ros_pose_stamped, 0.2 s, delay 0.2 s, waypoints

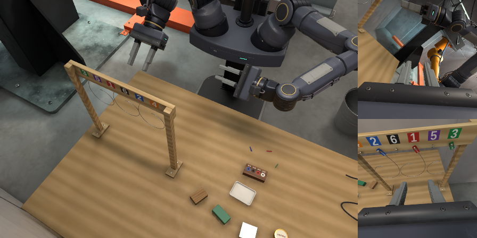R 624 -207 328, 81 -9 -57, -11 -99 1, 45. L 513 42 278, -17 -98 -7, -70 7 71, 26. Camera 1157 190 979, -50 -24 -83, -40 92 -3
right_pose: {position: {x: 0.6238, y: -0.2074, z: 0.3281}, orientation: {x: 0.886, y: -0.047, z: 0.461, w: 0.028}}
right_gripper: {position: 0.0450}
left_pose: {position: {x: 0.5134, y: 0.0416, z: 0.2783}, orientation: {x: 0.649, y: -0.335, z: 0.207, w: 0.651}}
left_gripper: {position: 0.0263}

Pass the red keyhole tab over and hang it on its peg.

finished: true
